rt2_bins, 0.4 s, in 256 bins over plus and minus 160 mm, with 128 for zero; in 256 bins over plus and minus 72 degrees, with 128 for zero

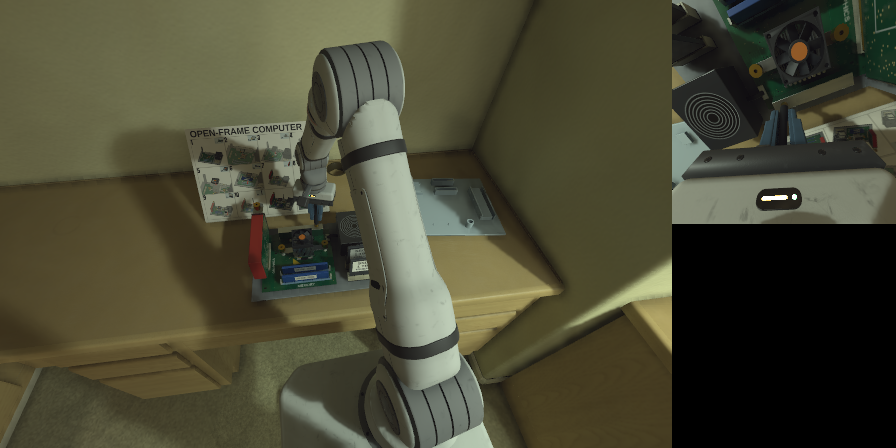R 593 84 102, 0 1 -100, 35 94 0, 12. Camera -1 135 778, 63 -12 -77, -19 -98 0

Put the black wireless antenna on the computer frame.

0 128 128 125 128 128 128 254
